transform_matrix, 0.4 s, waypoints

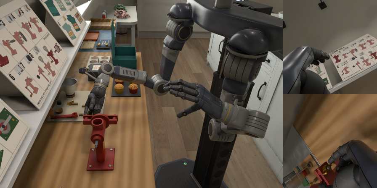R 567 -71 175, 33 94 0, 40 -14 -91, 29, tips 15 16 124, 16 78 126, 6 43 74, -10 40 66, -21 39 60. L 343 233 381, 71 -58 -40, -34 21 -92, 96, tips 15 12 123, 21 -106 124, 4 -106 125, -13 -107 122, -28 -104 102. Base. Camera 670 742 781, -33 -78 -54, -93 37 2
right matrix: 0.856 0.397 0.331 0.567 -0.301 -0.138 0.944 -0.071 0.420 -0.907 0.002 0.175; gripper: 0.029; thumb: 0.015 0.016 0.124; index: 0.016 0.078 0.126; middle: 0.006 0.043 0.074; ring: -0.010 0.040 0.066; little: -0.021 0.039 0.060
left matrix: -0.617 -0.342 0.708 0.343 -0.785 0.206 -0.584 0.233 0.054 -0.917 -0.396 0.381; gripper: 0.096; thumb: 0.015 0.012 0.123; index: 0.021 -0.106 0.124; middle: 0.004 -0.106 0.125; ring: -0.013 -0.107 0.122; little: -0.028 -0.104 0.102
base: 0.000 0.000 0.000

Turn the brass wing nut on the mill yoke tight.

right matrix: 0.857 0.397 0.330 0.545 -0.300 -0.137 0.944 -0.063 0.420 -0.908 0.002 0.191; gripper: 0.030; thumb: 0.015 0.017 0.124; index: 0.014 0.079 0.126; little: -0.022 0.039 0.059
left matrix: -0.617 -0.342 0.709 0.343 -0.785 0.207 -0.584 0.233 0.053 -0.917 -0.396 0.382
